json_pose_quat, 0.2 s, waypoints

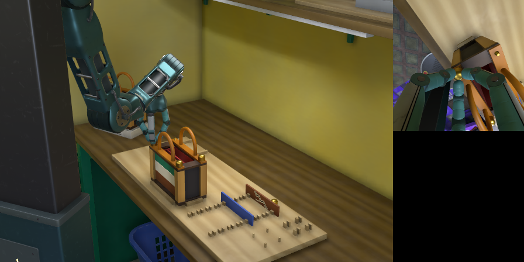R 449 2 171, 0 -1 -100, -13 -99 1, 12, tips 0 -14 153, 13 7 153, -12 7 152. Base. Camera -843 -684 813, 85 36 -39, 38 -92 -1
{"arm": {"position": [0.449, 0.002, 0.171], "rotation": [0.003, 0.998, -0.067, 0.002], "gripper": 0.012, "thumb": [0.000, -0.014, 0.153], "index": [0.013, 0.007, 0.153], "middle": [-0.012, 0.007, 0.152]}, "base": [0.000, 0.000, 0.000]}

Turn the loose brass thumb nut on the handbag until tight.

{"arm": {"position": [0.449, 0.001, 0.165], "rotation": [0.003, 0.978, -0.210, 0.001], "gripper": 0.013, "thumb": [0.000, -0.014, 0.152]}}
